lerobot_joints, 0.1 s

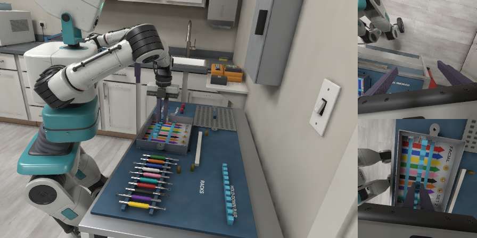R joints 123 19 -118 105 -62 69 3, 408 -61 92, 0 0 -100, 94 -35 0, 13. L joints 148 84 -126 119 105 -107 35, 329 400 160, 0 0 -100, 0 100 0, 128. Torso joints 310. Base. Camera 246 -973 533, 23 88 -42, 97 -22 7
{"right_j1.pos": 123.0, "right_j2.pos": 19.1, "right_j3.pos": -117.8, "right_j4.pos": 104.7, "right_j5.pos": -62.2, "right_j6.pos": 69.1, "right_j7.pos": 3.2, "right_grip.pos": 10, "left_j1.pos": 148.0, "left_j2.pos": 84.5, "left_j3.pos": -125.9, "left_j4.pos": 118.8, "left_j5.pos": 105.3, "left_j6.pos": -106.7, "left_j7.pos": 35.0, "left_grip.pos": 100, "t1.pos": 310.0, "forward.pos": 0.0, "left.pos": 0.0, "turn_left.pos": 0.0}

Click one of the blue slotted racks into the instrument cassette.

{"right_j1.pos": 124.4, "right_j2.pos": 15.2, "right_j3.pos": -117.0, "right_j4.pos": 107.5, "right_j5.pos": -60.8, "right_j6.pos": 66.5, "right_j7.pos": 8.5, "right_grip.pos": 0, "left_j1.pos": 148.1, "left_j2.pos": 84.3, "left_j3.pos": -125.8, "left_j4.pos": 118.7, "left_j5.pos": 105.5, "left_j6.pos": -106.8, "left_j7.pos": 35.0, "left_grip.pos": 100, "t1.pos": 309.0, "forward.pos": -0.1, "left.pos": 0.0, "turn_left.pos": 0.0}
